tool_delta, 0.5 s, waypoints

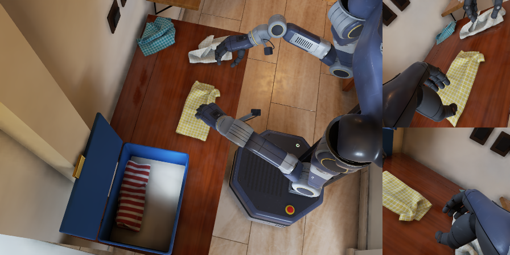R 161 1136 732, -27 93 -23, -96 -26 9, 40, tips 15 19 125, 21 74 125, 4 74 125, -12 75 121, -27 77 109. L 98 1145 495, -8 99 13, 57 15 -81, 41, tips 15 -19 124, 21 -75 126, 4 -75 125, -12 -75 122, -27 -77 109. Base. Camera 1233, 2 93 37, 100 -2 0

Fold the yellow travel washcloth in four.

R442504472514505465499t500500500i500500500m500500500r500500500l500500500 L556455518496491569499t500500500i500500500m500500500r500500500l500500500 B500500500
